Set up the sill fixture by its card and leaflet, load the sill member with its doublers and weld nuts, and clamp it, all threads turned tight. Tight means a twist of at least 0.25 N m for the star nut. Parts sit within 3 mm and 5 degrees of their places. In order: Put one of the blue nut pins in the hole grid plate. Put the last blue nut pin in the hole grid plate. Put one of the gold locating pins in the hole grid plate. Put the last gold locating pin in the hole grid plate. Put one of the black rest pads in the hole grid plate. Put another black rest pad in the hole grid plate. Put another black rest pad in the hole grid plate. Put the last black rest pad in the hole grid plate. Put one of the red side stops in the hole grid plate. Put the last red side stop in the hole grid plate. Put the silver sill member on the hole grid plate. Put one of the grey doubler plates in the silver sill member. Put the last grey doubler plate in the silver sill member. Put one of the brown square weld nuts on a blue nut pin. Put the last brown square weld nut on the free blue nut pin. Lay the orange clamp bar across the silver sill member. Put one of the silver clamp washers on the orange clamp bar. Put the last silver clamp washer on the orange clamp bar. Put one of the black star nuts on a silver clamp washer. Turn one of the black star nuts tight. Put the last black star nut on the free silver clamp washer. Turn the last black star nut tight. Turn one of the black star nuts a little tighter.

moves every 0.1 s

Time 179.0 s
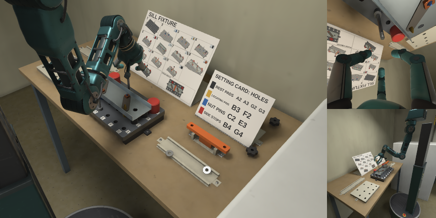C542 R472648490489575565423452542055t500464652i531518652m469518652e444625404

R530505496509531512500
R530506493509532512500
R530507491509532511500
R529508490508532511500
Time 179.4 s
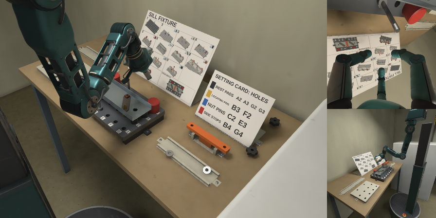C542 R485650488510566575457435563055t500464652i531518652m469518652e444625401

R529507489508532511500
R528507487508532511500
R527507486509532511500
R527507486509532511500
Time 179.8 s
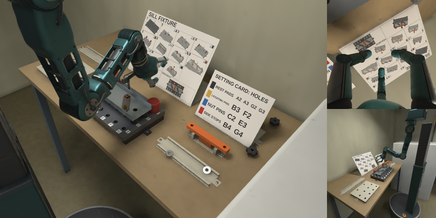C542 R498652483534560572499423564055t500464652i531518652m469518652e445625400

R527506485509532511500
R526506484509532510500
R524506483509532510500
R523506482509532510500
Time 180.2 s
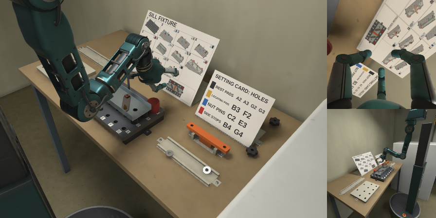C542 R509655476556558559538419545055t500464652i531518652m469518652e445625399

R522505481509532510500
R522505481509532510500
R521505480510532510500
R520505480510532509500
